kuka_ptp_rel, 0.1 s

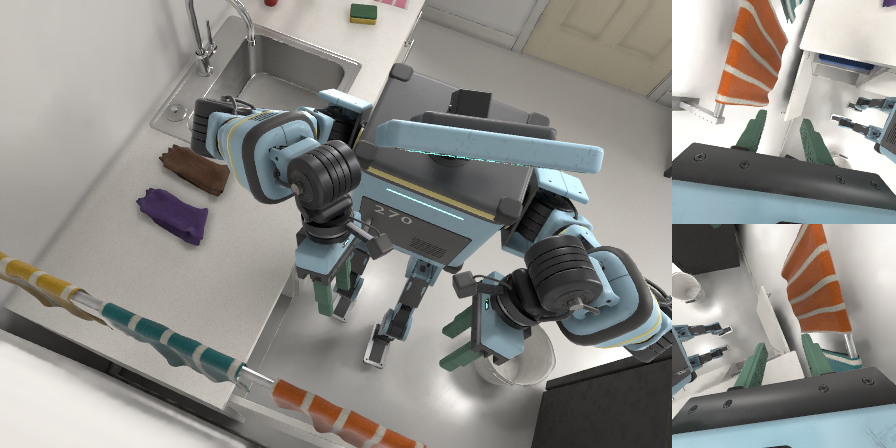R joints 140 27 -80 81 114 -96 -22, 413 -85 1471, 38 30 -88, 92 -12 36, 48. L joints 133 27 -68 83 107 -104 -20, 414 101 1465, 38 -28 -88, -93 -11 -36, 48. Torso joints 519. Base. Camera 632 -47 2173, -42 -10 -90, -39 92 7

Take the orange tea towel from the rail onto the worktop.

R: PTP_REL {A1 0.11, A2 0.10, A3 0.07, A4 0.25, A5 0.07, A6 -0.02, A7 0.18}
L: PTP_REL {A1 0.09, A2 0.06, A3 0.07, A4 0.23, A5 0.09, A6 -0.03, A7 0.20}
SET_base({forward 24.9, left -1.9, turn_left 0.05})
